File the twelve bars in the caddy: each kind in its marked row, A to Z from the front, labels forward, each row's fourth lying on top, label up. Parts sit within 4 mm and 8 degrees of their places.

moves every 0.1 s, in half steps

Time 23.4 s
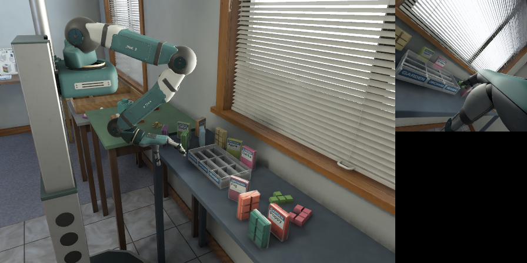C523 R473633498548588500587453489096t515488623i521606624m504606625e485537492

hold
R508490499
R520472500
R536452499
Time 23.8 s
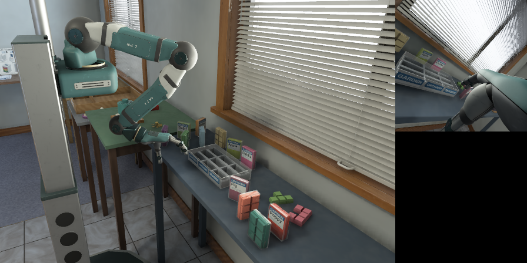C523 R476629498548588500587453489096t515488623i521606624m504606625e486533492

R548436500
R554428499500498500500
R556426499
R556426499
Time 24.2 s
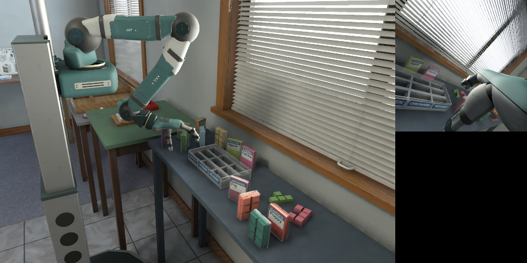C523 R486616498547588500588453490096t515488623i521606624m504606625e487511493

R556426499
R556424499
R558424499
R558426499
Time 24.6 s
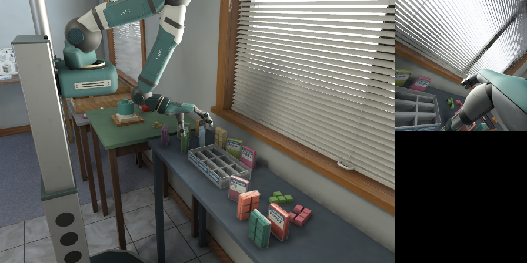C523 R499599497547588501588453490096t515488623i521606624m504606625e480486494

R558428499
R558426499500498500500
R556422499
R554422499
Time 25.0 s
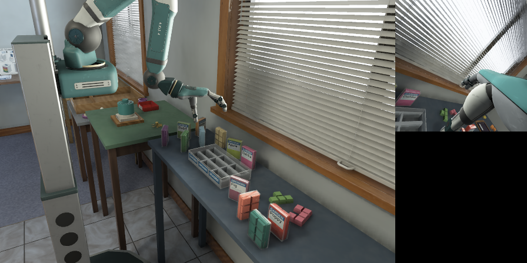C523 R511583497547588501588453490096t515488623i521606624m504606625e468464495

R552426499
R546438498
R536452499
R522472500
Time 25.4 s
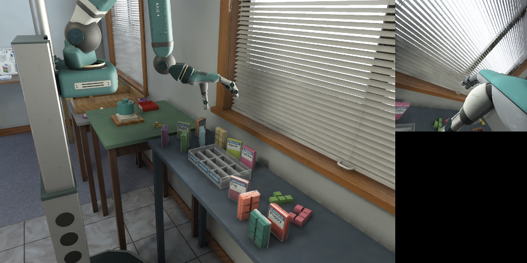C523 R520571497547588501588453491096t515488623i521606624m504606625e455452496

R508488499
hold
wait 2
Rt500499499i500502499
Rt500492497i500509496m500505498
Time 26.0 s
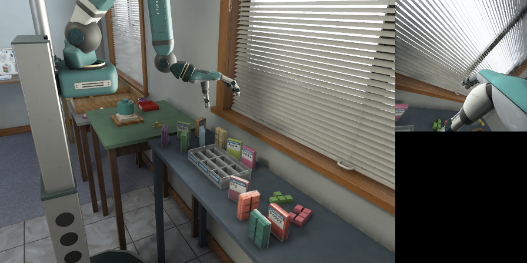C523 R520570497547588501588453491096t515488623i521606624m504606625e454451496

Rt498485492i500513492m500514492
Rt499480487i500521486m500517488
Rt500483487i500518485m500516487
Rt501489490m500511491
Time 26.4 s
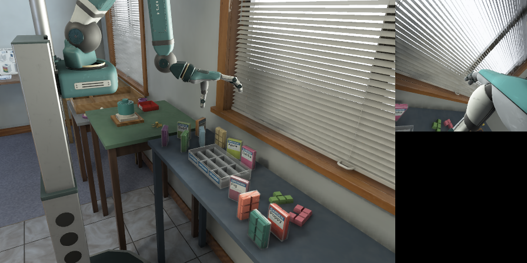C523 R520570497547588501588453491096t514470613i521624613m504622615e454451496

Rm500508494
hold
hold
Rm500501499 B500500502
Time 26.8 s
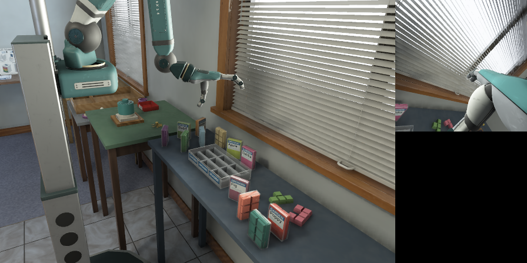C523 R520570497547588501588453491096t515464607i521629607m504630609e454451496

B500500508
B500500518
B500500527
R500500502 B500500535
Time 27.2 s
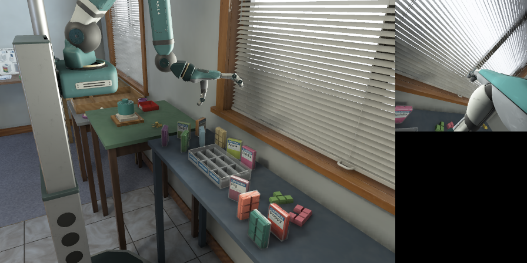C523 R520570503547588503588453494096t515464607i521629607m504630608e454451499

R500500502t500500499 B500500543
B500500551
B500500557
B500500563
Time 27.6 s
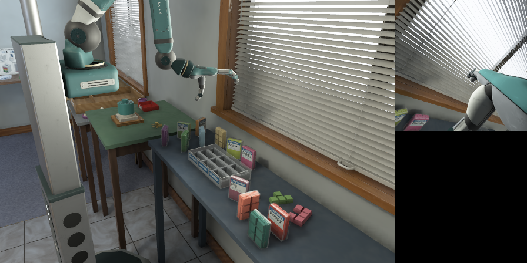C523 R518570519546588509588453505096t515464606i521629607m504630608e452451508

R498500502 B500500570
B500500575
B500500578
B500500581
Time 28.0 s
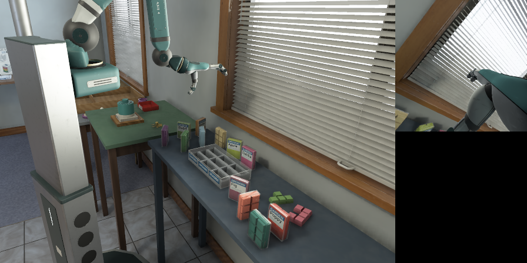C523 R508570548543588520584453526096t515464606i521629607m504630608e447451522

B500500584
B500500585
B500500585
B500500585
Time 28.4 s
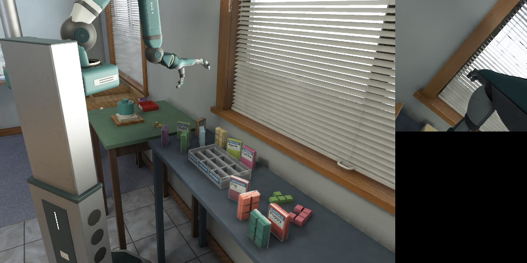C523 R493570573538588528577453543096t515464606i521629607m504630608e438451535

B500500583
B500500581
B500500577
B500500573
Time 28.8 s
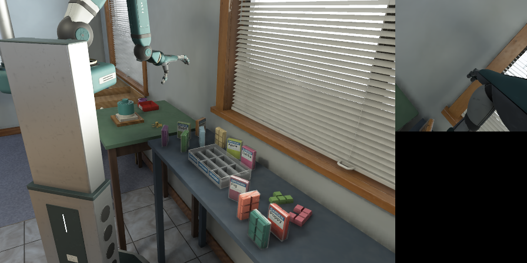C523 R467570598529588537563453562096t515464606i521629607m504630608e427451546

B500500568
B500500563
B500500556
B500500548
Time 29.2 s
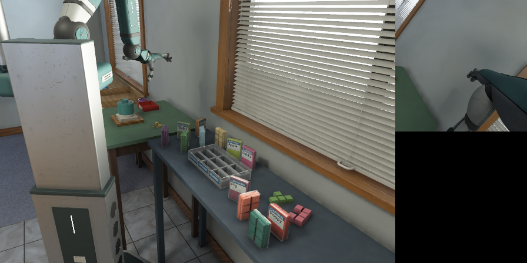C523 R449570609522588542551453572096t515464606i521629607m504630608e416451552

R502500500 B500500541
B500500533
B500500525
B500500515
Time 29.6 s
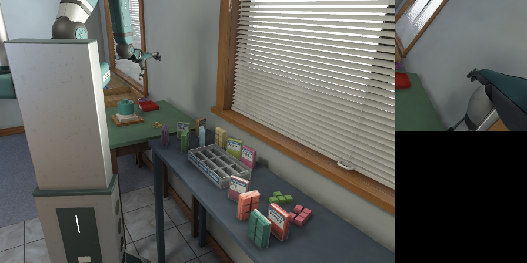C523 R435570615517588544543453577096t515464606i521629607m504630608e410451554

R502500500 B499500507
B493500501
B479500500
B463500500
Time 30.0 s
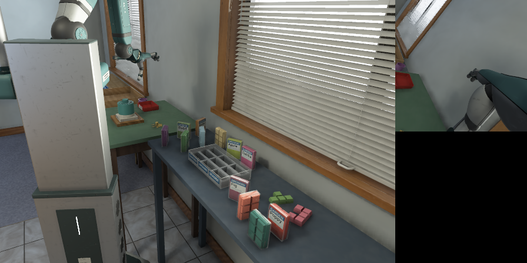C523 R433571615517588544541453578096t515464606i521629607m504630608e410451551

B451500500
B445500500
B444500500
B448500501
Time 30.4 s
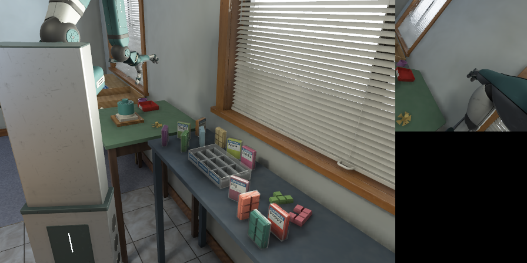C523 R436570591517588544541453578096t515464606i521629607m504630608e412451529

B458500501
B473500500
B489500499
B498500491
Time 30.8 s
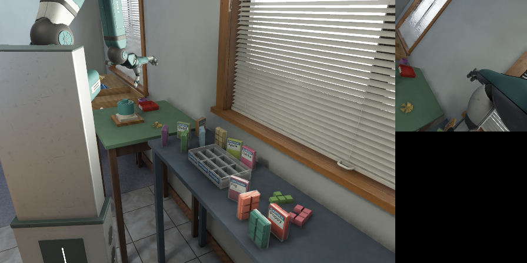C523 R437570578517588545541453578096t515464606i521629607m504630608e413451517

B501500478
B501500461
R503498494 B500500448
B500500437
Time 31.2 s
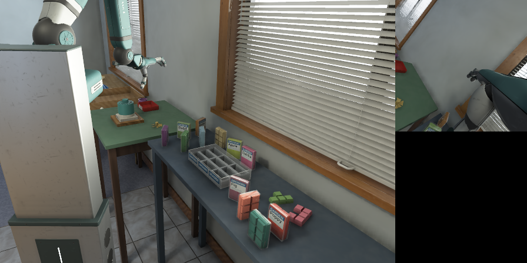C523 R449570573521588542549453573096t515464606i521629607m504630608e419451515

R502500502500500500500 B500500430
B500500426
B500500425
B500500427
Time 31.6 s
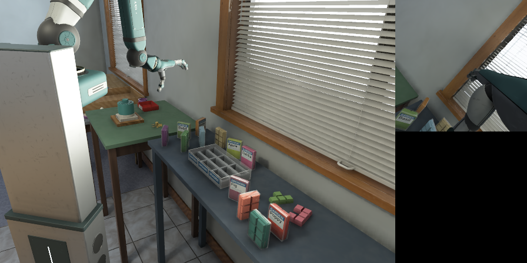C523 R473570559530588537563453561096t515464606i521629607m504630608e431451508

B500500434
B500500443
B500500455
R498500500 B500500469
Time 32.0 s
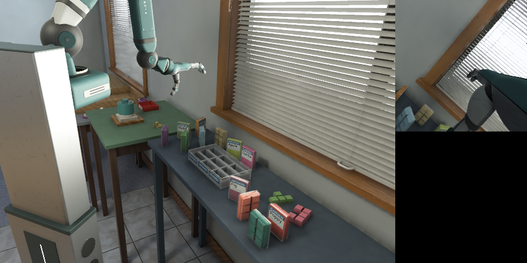C523 R488570545535588532572453551096t515464606i521629607m504630608e440451500

B500500484
R498500502
hold
hold
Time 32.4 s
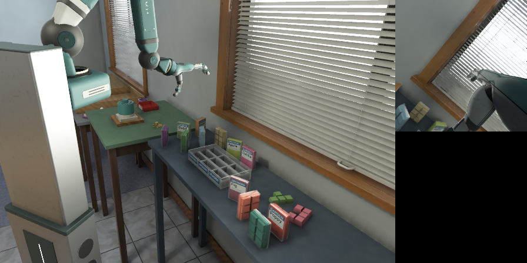C523 R492570541536588531574453548096t515464606i521629607m504630608e441451499

hold
hold
R500504500
R500514500e500514500
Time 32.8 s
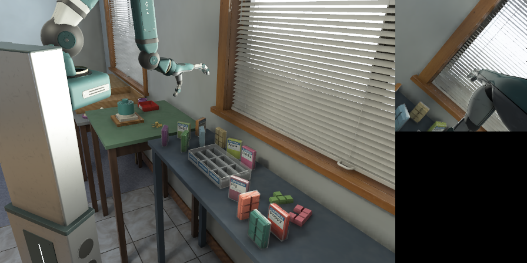C523 R492570541536588531574453548096t515464606i521629607m504630608e441451499

R500528500e498528498
R500540500e498540498
R500548500e504548504
R500554500e509552507
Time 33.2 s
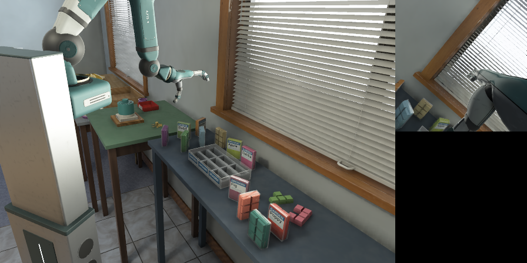C523 R492577541536588531574453548096t515464606i521629607m504630608e441459500

R502548500e506548503
R500544500e502544502
R500540500e498540498
R500544500e500544500
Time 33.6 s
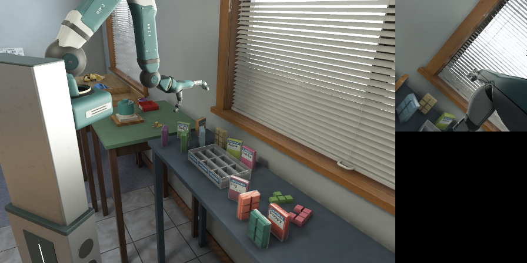C523 R492589541536588531574453548096t515464606i521629607m504630608e442469500

R500544500e500544500
R500542500e500542500
R500540500e500540500
R500540500e500540500
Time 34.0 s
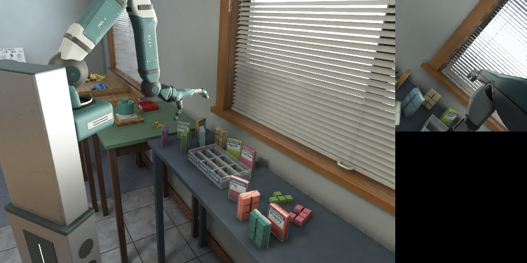C523 R492597541536588531574453548096t515464606i521629607m504630608e442478500

R500540500e500540500
R500540500e498540498
R500540500e498542498
R498538500e496538496
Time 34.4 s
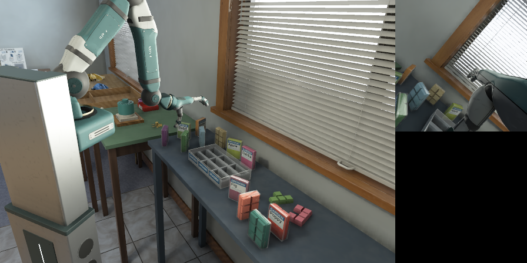C523 R492606541536588531574453548096t515464606i521629607m504630608e442486500

R500528500e489530491
R500514500e491516493
hold
hold
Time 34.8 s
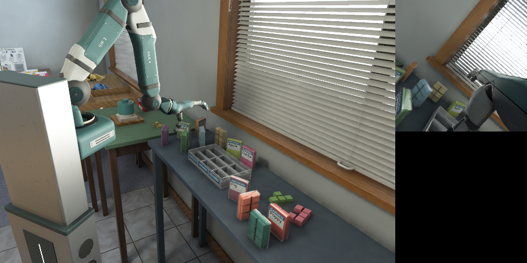C523 R492610541536588531574453548096t515464606i521629607m504630608e440490499

hold
R500502500
Rt500501501i500499501m500499501
R499502508498498502500t500508508i500488510m500488510
